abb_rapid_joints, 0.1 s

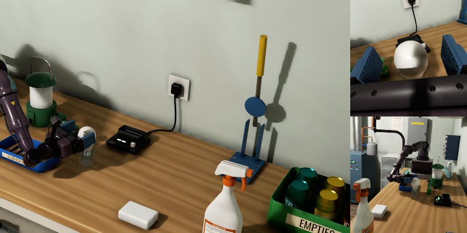R joints 20 89 -1 46 -86 -99 -136, 550 -16 128, 29 95 15, 96 -30 2, 94. Camera 1510 -1337 1062, -38 80 -47, 88 47 8
MoveAbsJ [20.4,88.8,-0.7,46.4,-85.8,-99.1,-135.8], vmax, fine, tool0;
g_MoveTo 94.0;

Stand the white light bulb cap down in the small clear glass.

MoveAbsJ [23.5,83.4,-2.1,51.1,-87.1,-102.4,-135.0], vmax, fine, tool0;
